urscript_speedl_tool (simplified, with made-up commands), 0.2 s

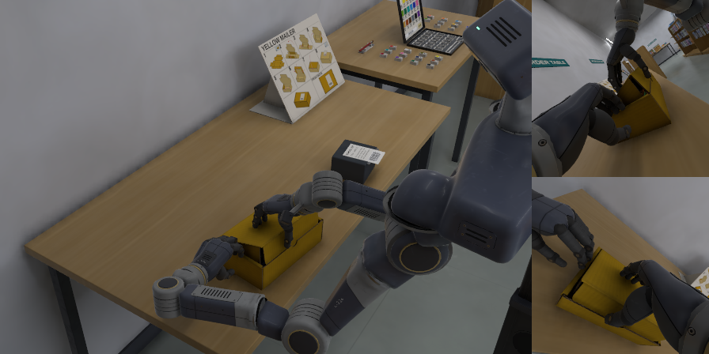R 24 935 1114, -9 99 8, -76 -12 64, 84, tips 15 2 125, 21 100 125, 4 102 125, -13 98 122, -28 98 106. L -70 970 1046, 34 73 59, -37 68 -63, 31, tips 15 -24 124, 21 -70 125, 4 -70 125, -13 -71 122, -27 -73 109. Base. Camera 1040, 0 57 82, 100 -1 0

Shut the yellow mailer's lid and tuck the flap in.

right: speedl(in_tool([-0.002, -0.041, 0.021, 0.16, -0.02, 0.00]), a=5)
right: rq_move(38)
right: set_thumb([0.003, -0.021, 0.002])
right: set_index([0.000, 0.000, 0.000])
right: set_middle([0.000, -0.006, 0.004])
right: set_ring([0.000, 0.000, 0.000])
right: set_little([0.000, 0.000, 0.000])
left: speedl(in_tool([0.000, 0.000, 0.000, 0.00, 0.00, 0.00]), a=5)
left: rq_move(211)
left: set_thumb([0.000, 0.000, 0.000])
left: set_index([0.000, 0.000, 0.000])
left: set_middle([0.000, 0.000, 0.000])
left: set_ring([0.000, 0.000, 0.000])
left: set_little([0.000, 0.000, 0.000])
set_base([0.000, 0.000, 0.00])
